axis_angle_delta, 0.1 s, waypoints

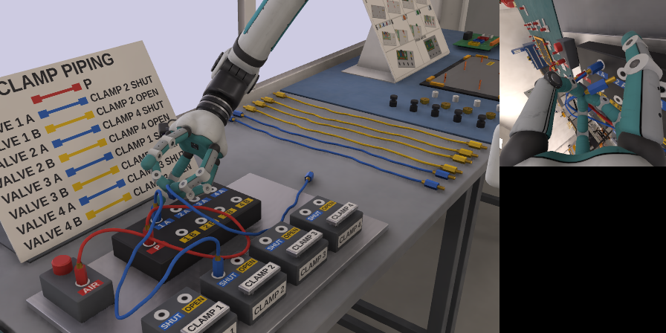R 617 305 108, -13 81 -57, -88 -36 -31, 2, tips 0 -10 133, 89 -29 145, 7 7 133, -4 5 132, -89 -29 145. Base. Camera -2 843 558, 57 -69 -45, -77 -64 -1

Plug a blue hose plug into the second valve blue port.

position: 0.1 0.0 0.0; gripper: 0.0; thumb: 0.0 0.6 -0.5; index: 0.0 0.0 0.0; middle: -0.5 -0.4 -0.4; ring: 0.3 -0.4 -0.4; little: 0.0 0.0 0.0
base: 0.0 0.1 0.0
